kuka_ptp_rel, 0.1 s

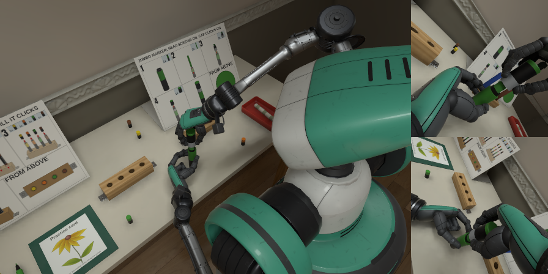R joints 128 30 -120 119 -109 39 -122, 454 27 946, 4 1 -100, 74 68 3, 21, tips 16 29 124, 24 63 125, 6 65 125, -10 42 56, -22 42 51. L joints -10 13 -12 114 89 -22 9, 456 31 868, 26 -97 0, -97 -26 0, 23, tips 15 -27 124, 24 -64 125, 6 -65 125, -11 -43 56, -22 -42 51. Torso joints 228. Base. Camera -38 385 1663, 50 -42 -75, -66 -75 -1

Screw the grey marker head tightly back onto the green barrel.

R: PTP_REL {A1 -0.63, A2 -0.27, A3 -0.23, A4 -0.14, A5 -0.81, A6 -0.10, A7 0.53}
R: GRIP(6.0)
L: GRIP(8.0)
